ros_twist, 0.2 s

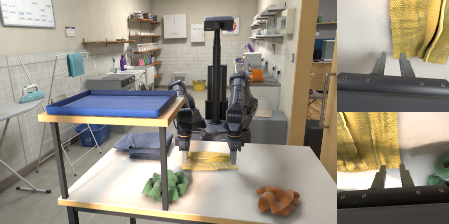R 643 -107 851, -7 -1 -100, 99 9 -7, 28. L 616 116 853, -7 -1 -100, -98 -16 7, 28. Base. Camera 1808 97 1415, -94 -22 -27, -22 97 -3

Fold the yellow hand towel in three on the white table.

right_twist: {linear: {x: 0.021, y: 0.016, z: -0.031}, angular: {x: 0.01, y: 0.09, z: 0.15}}
right_gripper: {position: 0.025}
left_twist: {linear: {x: -0.023, y: 0.012, z: -0.025}, angular: {x: -0.05, y: 0.10, z: 0.26}}
left_gripper: {position: 0.025}
cmd_vel: {linear: {x: 0.000, y: 0.000}, angular: {z: 0.00}}
